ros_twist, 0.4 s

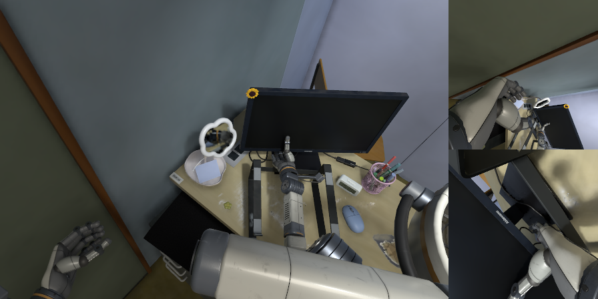R 420 -582 139, 76 -55 34, 16 -34 -93, 96, tips 15 -36 106, 21 130 107, 4 131 108, -13 131 104, -31 125 83. L 442 121 378, -5 -100 -1, -92 4 39, 47, tips 15 -16 124, 21 -77 125, 4 -78 125, -12 -78 122, -27 -81 110. Camera 117 101 1038, 39 -43 -81, -68 -73 6

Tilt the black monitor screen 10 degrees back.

right_twist: {linear: {x: -0.001, y: -0.005, z: 0.006}, angular: {x: 0.19, y: -0.16, z: -0.01}}
right_gripper: {position: 0.096}
right_thumb: {thumb_x: 0.000, thumb_y: 0.000, thumb_z: 0.000}
right_index: {index_x: 0.000, index_y: 0.000, index_z: 0.000}
right_middle: {middle_x: 0.000, middle_y: 0.000, middle_z: 0.000}
right_ring: {ring_x: 0.000, ring_y: 0.000, ring_z: 0.000}
right_little: {little_x: 0.000, little_y: 0.000, little_z: 0.000}
left_twist: {linear: {x: 0.000, y: 0.000, z: 0.000}, angular: {x: 0.00, y: 0.00, z: 0.00}}
left_gripper: {position: 0.046}
left_thumb: {thumb_x: 0.000, thumb_y: 0.000, thumb_z: 0.000}
left_index: {index_x: 0.000, index_y: 0.000, index_z: 0.000}
left_middle: {middle_x: 0.000, middle_y: 0.000, middle_z: 0.000}
left_ring: {ring_x: 0.000, ring_y: 0.000, ring_z: 0.000}
left_little: {little_x: 0.000, little_y: 0.000, little_z: 0.000}
